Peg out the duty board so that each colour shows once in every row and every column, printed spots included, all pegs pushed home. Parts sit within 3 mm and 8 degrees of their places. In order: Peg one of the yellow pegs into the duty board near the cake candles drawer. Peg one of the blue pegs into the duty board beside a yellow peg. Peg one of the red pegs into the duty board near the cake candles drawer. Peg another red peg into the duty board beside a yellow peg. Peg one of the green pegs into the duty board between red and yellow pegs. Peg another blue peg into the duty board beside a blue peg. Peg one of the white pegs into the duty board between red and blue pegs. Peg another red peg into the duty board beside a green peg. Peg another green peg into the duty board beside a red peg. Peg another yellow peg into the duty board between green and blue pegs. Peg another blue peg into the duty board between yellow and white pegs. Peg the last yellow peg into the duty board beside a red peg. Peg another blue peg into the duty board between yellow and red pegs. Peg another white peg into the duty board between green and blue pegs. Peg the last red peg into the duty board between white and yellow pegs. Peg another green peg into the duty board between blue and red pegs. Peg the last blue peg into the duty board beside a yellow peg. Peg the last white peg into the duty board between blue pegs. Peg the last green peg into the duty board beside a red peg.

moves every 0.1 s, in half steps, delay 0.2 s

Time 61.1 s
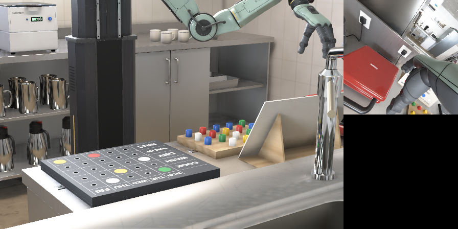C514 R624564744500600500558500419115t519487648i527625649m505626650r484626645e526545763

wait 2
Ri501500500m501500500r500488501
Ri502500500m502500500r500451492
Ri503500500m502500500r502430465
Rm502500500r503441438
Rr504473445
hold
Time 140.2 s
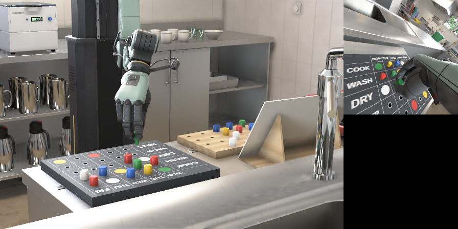C514 R474606625500600501475501403011t520542648i531572649m507572649r486551567e464567738

R448532456
R471536476
R490532489
R499518498
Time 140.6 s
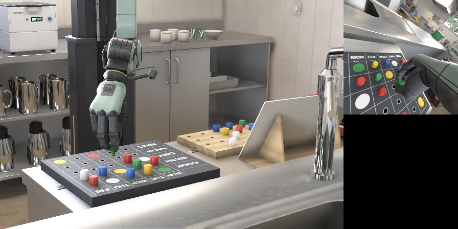C514 R462612616500600501475501403011t520542648i531572649m507572649r486551567e461565731

hold
R503502501
hold
hold
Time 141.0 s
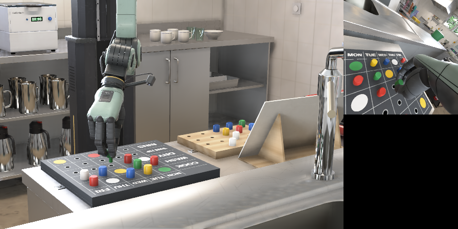C514 R462614616500600500475500403011t520542648i531572649m507572649r486551567e461565731

Ri497488496
R501502502497500499500
R499504503495500498500
R499510503495500498500
R501516502
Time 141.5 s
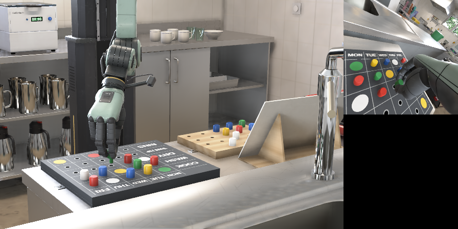C514 R462615616501600498475499403011t520542648i530573649m507572649r486551567e461566733

R501516502
hold
hold
hold
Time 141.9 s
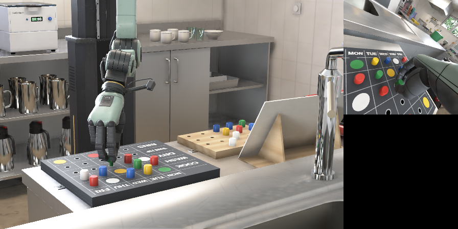C514 R462618616501600497475497403011t520542648i530573649m507572649r486551567e461566734

R500508500
R500516500
R500518500
R500514500t501514496i499491497m500493497
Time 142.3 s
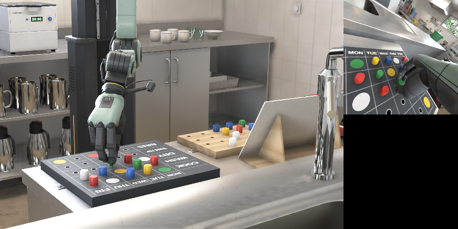C514 R462619616501600497475497403011t520542648i530573649m507572649r486551567e461566734

Rt500505499i499497499m500498499
R500502500t501500500i500501500m500501500
R500500500t500500499i500501500
R500498500t500500499i500501500m500501500
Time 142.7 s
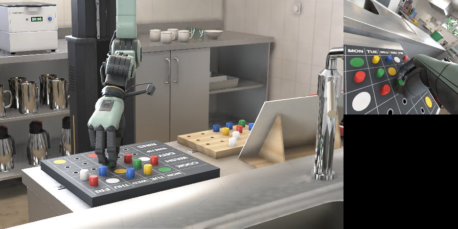C514 R462621616501600497475497403013t520540648i530573650m507572649r486551567e461566734

R500494500t500499500i500501500m500501500
R500484500t500498500i500503500m500503500
R500472500t500493501i500507500m500508500r500499504
R504464503m501508500r500498506
